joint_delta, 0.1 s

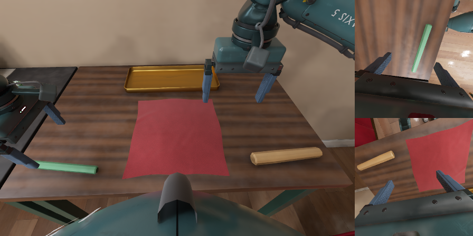R joints 90 35 -69 111 -82 110 -103, 397 -124 188, 0 0 -100, 0 100 0, 110. L joints 62 79 -54 130 -88 97 -43, 337 309 104, 3 -4 -100, -100 5 -3, 110. Torso joints 330. Base. Head 0 48. Camera 108 0 436, 67 0 -74, 0 -100 0

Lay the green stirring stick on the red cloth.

R500500500499500500500500 L480522487510483498475500 B500500500
